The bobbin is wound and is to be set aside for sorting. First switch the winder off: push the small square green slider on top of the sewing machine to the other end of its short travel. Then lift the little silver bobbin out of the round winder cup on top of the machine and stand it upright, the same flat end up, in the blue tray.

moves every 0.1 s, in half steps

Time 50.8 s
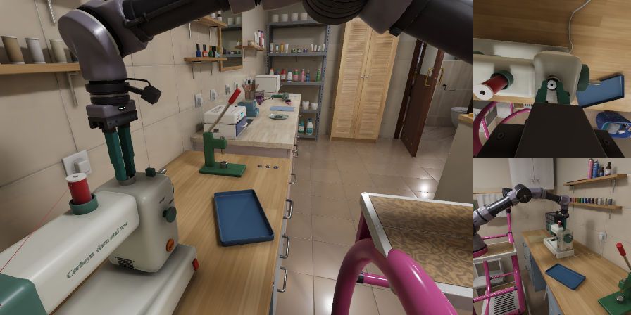C522 R442555359500600500525501597018e537473352

R502468500
R511454508
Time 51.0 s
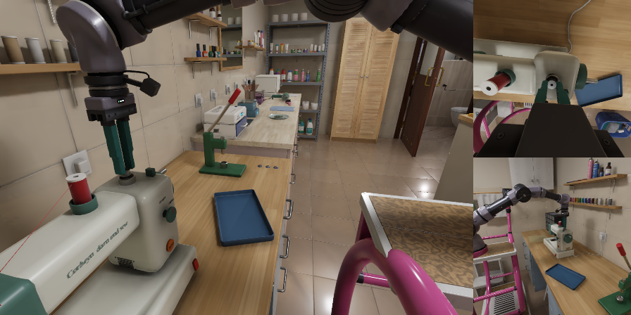C522 R442551359500600500525501597018e538472352

R523452521
R543460543
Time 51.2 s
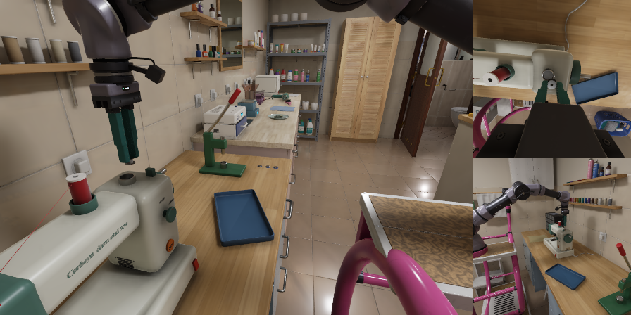C522 R445546362499600500525500597018e540468353

R562478562500500498500
R572498573
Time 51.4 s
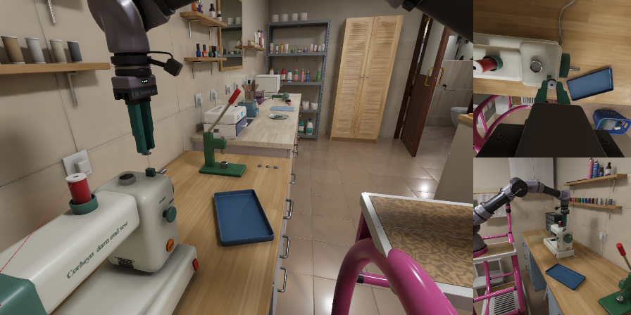C522 R452545370500600500525500597018e546462357

R571518575
R570530572
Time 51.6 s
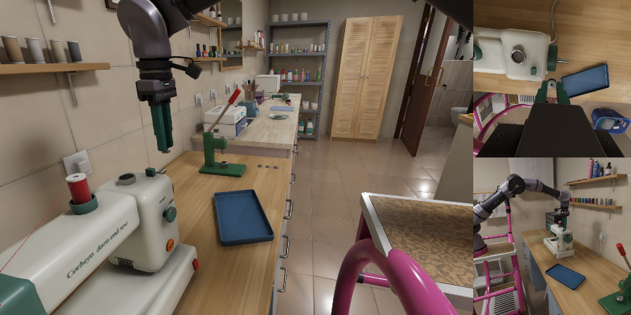C522 R460548378500600500525500597018e551458362

R566538569
R565546565
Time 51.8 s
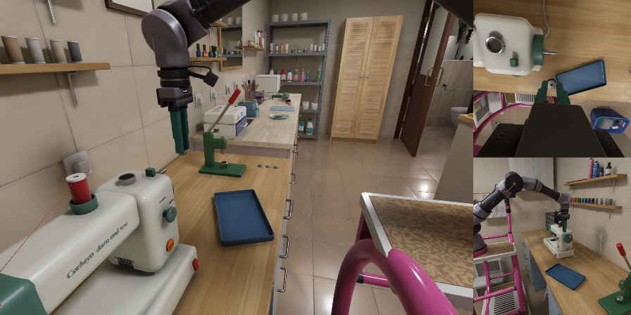C522 R467553386500600500525500597018e556456366

R561550564
R560556562
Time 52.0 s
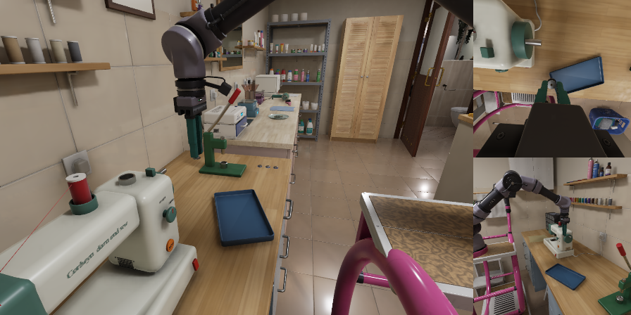C522 R474559393500600500525500597018e559455371

R558560560
R556564557
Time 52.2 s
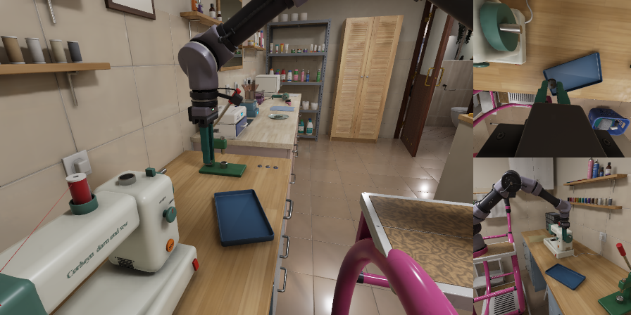C522 R480566400500600500525500597018e562455375

R553568555
R551572552
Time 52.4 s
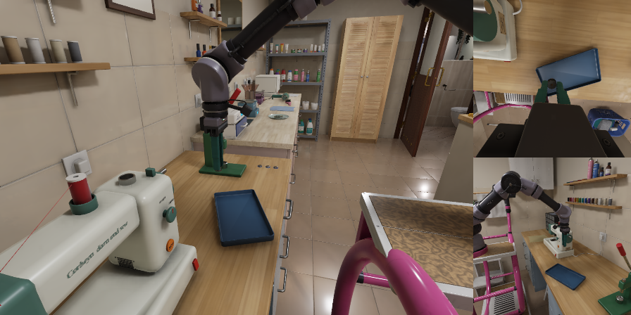C522 R486574406500600500525500597018e563457380

R548574548
R546578547
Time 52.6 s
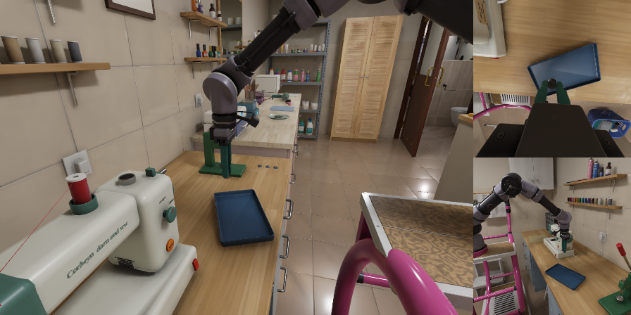C522 R491583412500600500525500597018e564460384

R543582543
R538586538
